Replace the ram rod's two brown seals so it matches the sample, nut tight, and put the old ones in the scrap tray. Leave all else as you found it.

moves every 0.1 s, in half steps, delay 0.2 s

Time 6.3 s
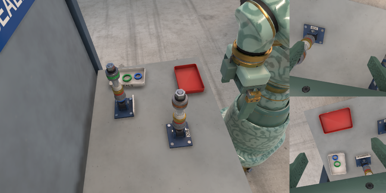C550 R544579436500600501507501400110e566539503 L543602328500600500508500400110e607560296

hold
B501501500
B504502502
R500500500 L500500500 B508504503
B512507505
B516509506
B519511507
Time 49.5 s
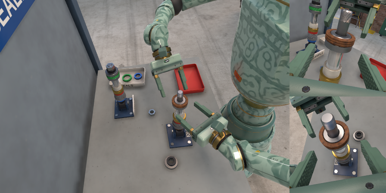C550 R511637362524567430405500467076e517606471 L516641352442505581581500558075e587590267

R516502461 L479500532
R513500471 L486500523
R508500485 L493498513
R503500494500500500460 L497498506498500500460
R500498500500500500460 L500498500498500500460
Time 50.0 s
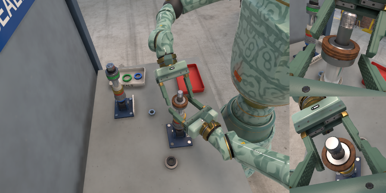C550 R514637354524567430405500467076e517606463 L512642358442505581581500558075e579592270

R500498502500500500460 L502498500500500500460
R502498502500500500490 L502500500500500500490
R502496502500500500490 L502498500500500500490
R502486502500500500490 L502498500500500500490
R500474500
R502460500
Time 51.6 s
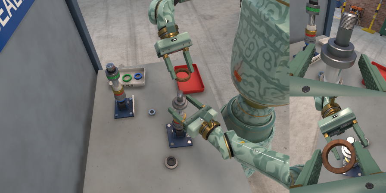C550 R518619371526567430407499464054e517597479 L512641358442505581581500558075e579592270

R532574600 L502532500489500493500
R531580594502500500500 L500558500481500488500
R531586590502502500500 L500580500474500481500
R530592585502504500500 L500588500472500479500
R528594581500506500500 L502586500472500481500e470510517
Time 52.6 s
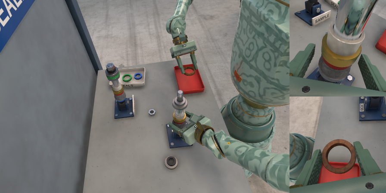C550 R535669421521567429404500472054e550611522 L512670358448542574582500558075e571596275

R513588533502508500500 L500498500
R508564521
R503538508500502500500
R500518502500502500500
hold
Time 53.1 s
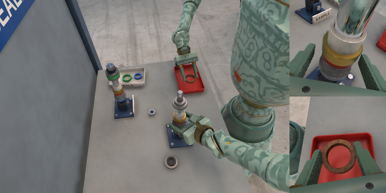C550 R537687427518567428403500476054e557616524 L512670358448542574582500558075e571596275

hold
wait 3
R502498498 L500500500
L500500498
hold
hold
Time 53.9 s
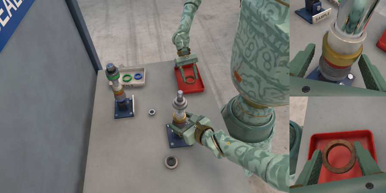C550 R537688427517567428403500477054e557616524 L512670358448542574582500558075e571596275

hold
R502514498
R504528498 L500500502500500500460
R506538497 L500500502500500500460
R506542497 L502500500500500500460
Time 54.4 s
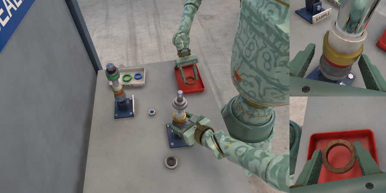C550 R538692427518567428403500476054e557618523 L512670358448542574582500558049e571596275

R504530496 L500500500500500500490
R502510498500500500512 L500500500500500500490
L500500500500500500490
hold
hold
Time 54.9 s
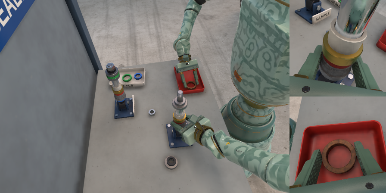C550 R539697426518567427403500476066e557622520 L512670358448542574582500558049e571596275

hold
R500488500
R500474500 L500498500
R500460500 L502492500
R500450498 L502484500
R495456485 L502468500
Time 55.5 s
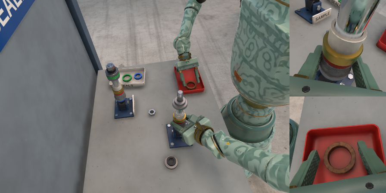C550 R538690426518567428403500476066e557619522 L512670358448543574582500558049e571596275

R489468467 L500448500
R478474441 L500434500
R468476416498500500500 L502420500
R462480402496500500500 L502414500
R456482395e436528419 L502416500
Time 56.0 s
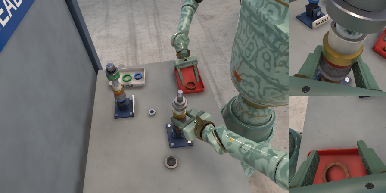C550 R533683414518566427403500476066e550621516 L512658358448544574582500558049e576590272

R455484393 L502418500
R453484391500504500500 L502416500
R453486393500506500500 L502416500
R450488394500508502500 L502422500
R455490407502510502500 L500430502
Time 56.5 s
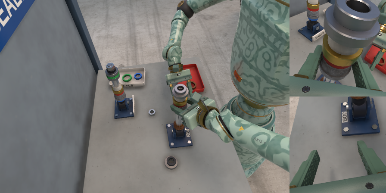C550 R521679384517565426403501478066e534627491 L512638358448543574582500558049e582579269

R464492422504512502500 L502430502502500502500
R479496446502510502500 L502432502
R491498467500506500500 L502436502e520476498
R497498486500504500500 L502446500
L502458496
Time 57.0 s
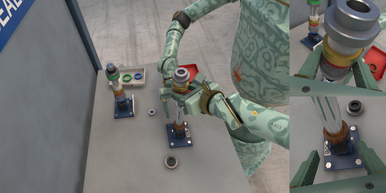C550 R513677364511567426401501485066e528629473 L512620358448543574582500558049e587570268

L504466480
R502500500 L506476464
L507484450
L506488444
L506492440
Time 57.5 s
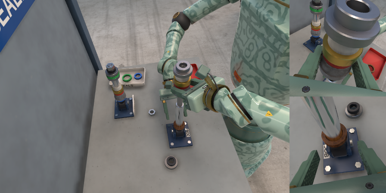C550 R512677364510567426401500486066e528629473 L512613351448543574582500558049e597575265

L506494442
L505494448
L504494458
L503494470
L502494482
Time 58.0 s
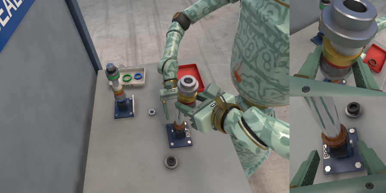C550 R512677364510567426401500486066e528629473 L514612336448542574582500558049e608582263

hold
hold
L502496500
hold
R502498498
R503498486
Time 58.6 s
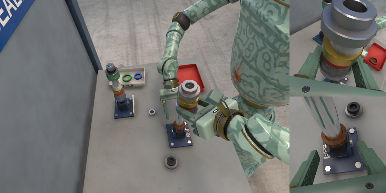C550 R512677364510567426401500486066e528629473 L514611333448543574582500558049e609582263

R505498470
R508498459
R510498457 L502494500
R507498471
R503498488500500500460
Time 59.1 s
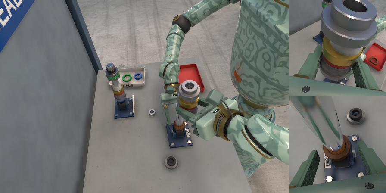C550 R514677355511567426401500486066e527629465 L514611333448543574582500558049e609582263

R500498500500500500460
R502498502500500500460
R502498500500500502490
R502496500500500502490
R502486500500500500490
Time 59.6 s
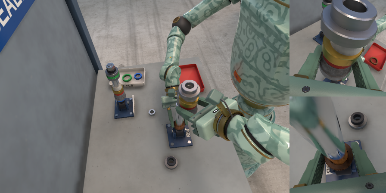C550 R514677354510567426401500486046e527629464 L514611333448543574582500558049e609582263

R502470502
R502444502
R502420500
R502408500
R502404500
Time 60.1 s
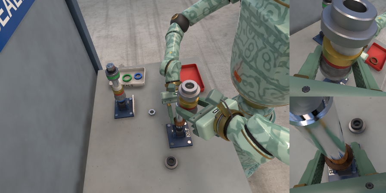C550 R514663354510567426401500486046e524624465 L514611333448543574582500558049e609582263

R502402500
R502400500
R504402500
R504402500
R502404500
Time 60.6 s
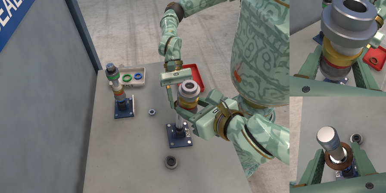C550 R514636354510567426401500486046e518610466 L514611333448543574582500558049e609582263

R504410502500498500500
R505432511500496500500
R508454523500494500500
R513482548498490500500
R521506574500484500500
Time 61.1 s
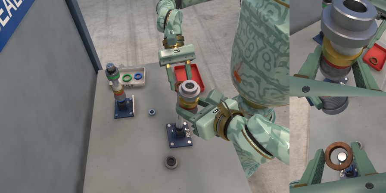C550 R515618356512567427401500484046e515599467 L514611333448543574582500558049e609582263

R526528597500482500500
R529544607500484500500
R529556609500486500500
R527560607500490500500
R528566603502492498500
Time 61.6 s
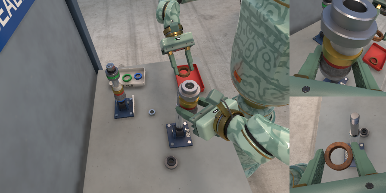C550 R521626382521567429404499471046e522604491 L514611333448543574582500558049e609582263

R528570601502494498500
R526574601
R524576599
R524578599500500500500
R523580595500502500500
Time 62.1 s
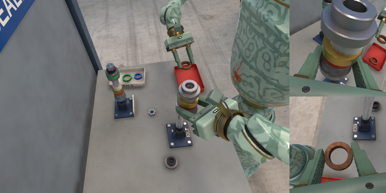C550 R528648412524567430406500467046e541609516 L514611333448543574582500558049e609582263

R521582591502506500500
R521584589502508500500
R519586586500508500500
R518590580500510500500
R513586568502510500500
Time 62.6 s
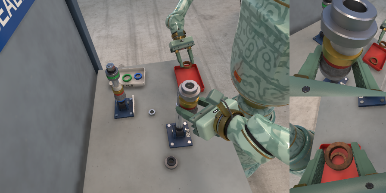C550 R533669435521566428404500472046e560605530 L514611333448543574582500558049e609582263

R511576551502508502500
R507556531
R505536515500502500500
R502516504
R502504500502502500500
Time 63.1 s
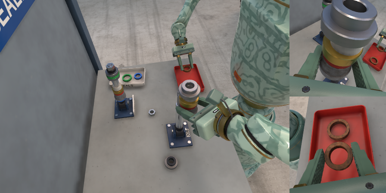C550 R535687447516567427402500478046e565608531 L514611333448543574582500558049e609582263

hold
R502498500500500500500
hold
hold
R500514500
R500530500
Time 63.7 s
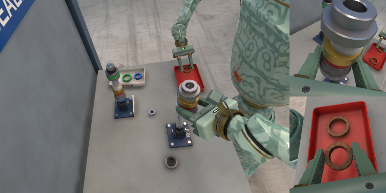C550 R535687447516567428402500479046e565608531 L514611333448543574582500558049e609582263

R502540500
R502544502
R500530500
R500512500500500500510
hold
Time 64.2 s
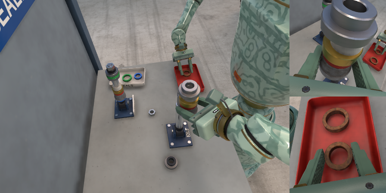C550 R535697447516567427402500479046e564614528 L514611333448543574582500558049e609582263

hold
hold
R500496502
R500486500
R502474500
R502460500
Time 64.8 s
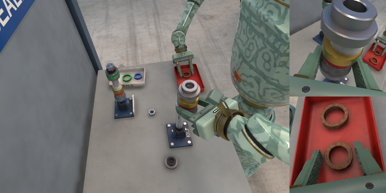C550 R535697447516567427402500478056e564613528 L514611333448543574582500558049e609582263

R498450500500504500506
R482456500496522500500
R458470502490544501500
R425478503484562500500
R395482503480574502500
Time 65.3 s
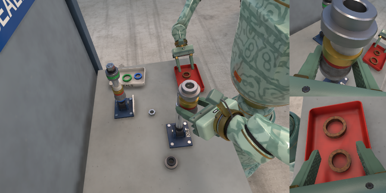C550 R532686447507566425400500490062e567607532 L514611333448543574582500558049e609582263

R374486509481582506500
R366492515485586507500
R364496516489588507500e476536477
R365498519495584506500e457540466
R369506521502584498500
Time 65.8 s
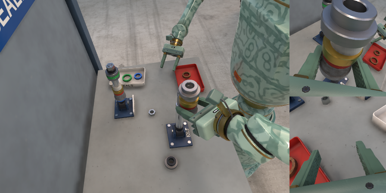C550 R497682448444552435424500566062e566613530 L514611333448543574582500558049e609582263

R379512520505582488500
R396518520508574479500
R418520516509562473500
R447516511506544479500
R469510507501526488500
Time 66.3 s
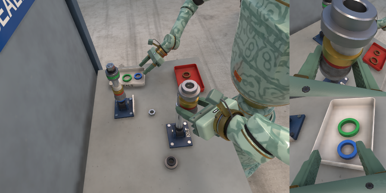C550 R468686453422561484480501598062e549624513 L514611333448543574582500558049e609582263

R486504503500512496500
hold
hold
R502498500
hold
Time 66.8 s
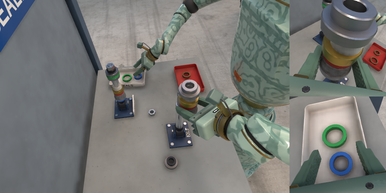C550 R461688454426567498497500600062e545626508 L514611333448543574582500558049e609582263

hold
hold
R502500502
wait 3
R506506499500500500495
R510516497
R508526497
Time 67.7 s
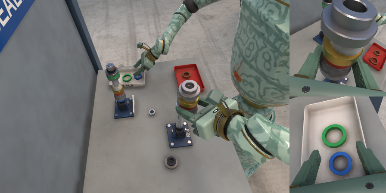C550 R461688455426567498497500600062e545626508 L514611333448543574582500558049e609582263

R504532498
R502532500
R502526500
R502514500
R502504502500500500460
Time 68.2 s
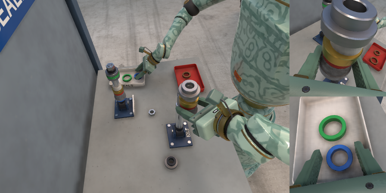C550 R463696454426567498497500600057e546630506 L514611333448543574582500558049e609582263

R502500502500500500460
R502498500500500500490
R502498500500500500490
R500496500500500500490
R500486502
R502472502
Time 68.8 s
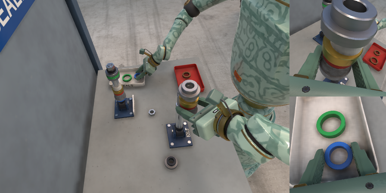C550 R463697454426567498497500600046e546630506 L514611333448543574582500558049e609582263

R502456500500498500500
R503442494500494500500
R508436479500486500500
R518434460500476500500
R529430437500468500500
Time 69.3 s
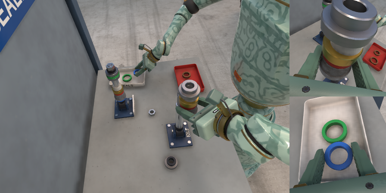C550 R463686453426567496494500600046e546624510 L514611333448543574582500558049e609582263

R536424421500464500500
R541420412498464500500
R543424410498466500500
R546426406500466500500
R546426406500466500500
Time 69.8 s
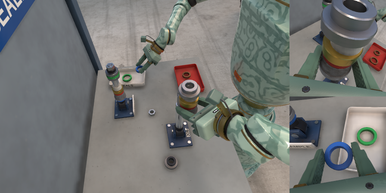C550 R472666433431567473464500593046e542617512 L514611333448543574582500558049e609582263

R546424406500466500500
R547426408498466500500
R550426407498466500500
R550426407500466500500
R550428407500466500500
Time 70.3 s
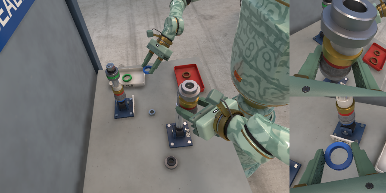C550 R485646408443567453436500577046e531611503 L514611333448543574582500558049e609582263

R551430409498466500500
R554430407498466500500
R554434405500464500500
R554442403500464500500
R554452403498466500500
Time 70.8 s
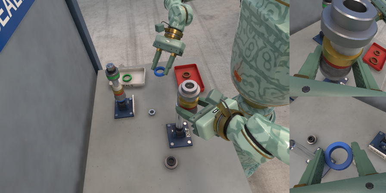C550 R499627382461567437415500553046e519601485 L514611333448543574582500558049e609582263

R547474408498470500500
R538494419498476500500
R526504444498484502500
R515506467
R507504489498498500500
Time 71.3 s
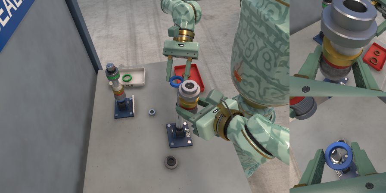C550 R512619356481567429403500526046e515598466 L514611333448543574582500558049e609582263

R502502500
hold
hold
R500512500
R498528500
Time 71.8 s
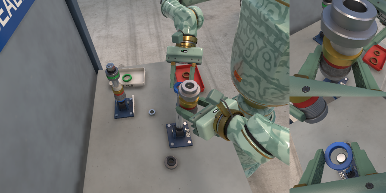C550 R513620354482567428403500525046e515599464 L514611333448543574582500558049e609582263

R500546502
R500560502e512546503
R500564502e514550503
R502560502e514542503
R502552502e514534503 L501496506
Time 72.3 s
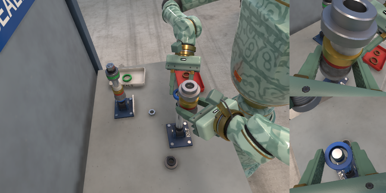C550 R513634354482567428403500525046e517609465 L514611333448543574582500558049e609582263

R502550502e514532501 L501496514
R500562502e516538502 L501498528
R500578502e522546500 L500498538
R500588502e526550501 L497498548
R500592502e528550499 L496500556
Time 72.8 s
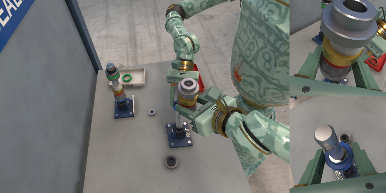C550 R513649354482567428403500525046e522619466 L514612338448543574582500558049e606581264

R500592502 L498504558
R498582502 L500508556
R498560502 L499508548
R498542502502502502500 L500506542
R498522502 L499502530
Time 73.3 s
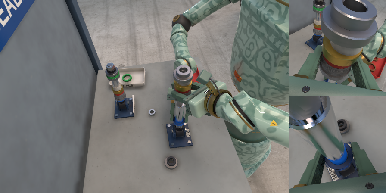C550 R513673354482567428403501524046e529630466 L512614352448543574582500558049e594574266

R498508502500500500516 L500500516
L503498508
hold
hold
R504496502
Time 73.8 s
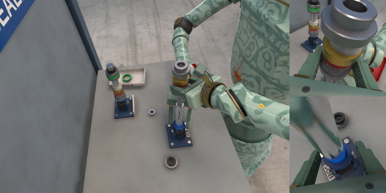C550 R513678355482567428403500525062e529632466 L511616358448542574582500558049e589570268

R507496513
R509494527
R513492546
R514492562500502500510
R501494574502512500500
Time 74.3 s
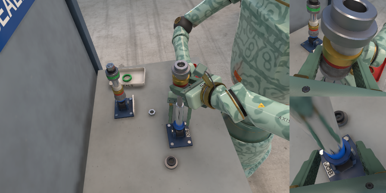C550 R514677359482567428403500525062e530631472 L512616358448542574582500558049e589570268

R482498583504522498500e525506567
R453504590504528498500e526500565
R430510597504532498500e522490563
R418512598504536498500e521488554
R414514598504540498500
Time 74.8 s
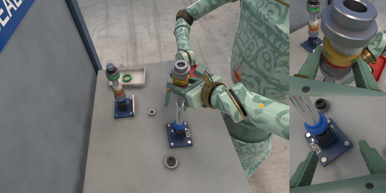C550 R505677384468569435410500545072e536631490 L512616358448542574582500558049e589570268

R412512598502542498500
R410512599500544500500
R412510600500546500500
R411510602500550502500
R415510602500552504500
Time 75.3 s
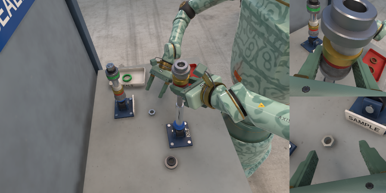C550 R480681411446571454435501576072e540628500 L512616358448543574582500558049e589570268

R417512602500550504500
R419514606500550504500
R423514605500548504500
R432516594500540504500
R444516579500532504500
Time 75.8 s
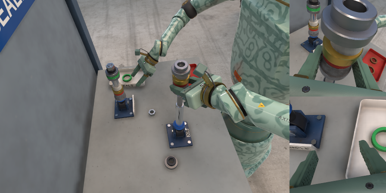C550 R459684436430569480473500596072e542630501 L512616358448543574582500558049e589570268

R462510554500522504500
R479506530500512502500
R491504511
R498500502
hold
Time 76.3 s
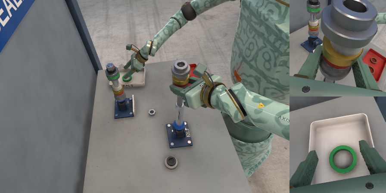C550 R446688452426567496495500600072e541630499 L512616358448543574582500558049e589570268

hold
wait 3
L502494502
hold
hold
hold
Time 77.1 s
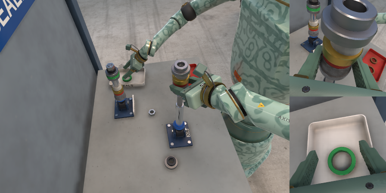C550 R446688452426567496495500600072e541630499 L512615358448542574582500558049e588569268

R502514498 L504504500
R502528498 L504514500
R502538500 L504528500502500500500
R502540502 L502538500
R502528500 L502550500
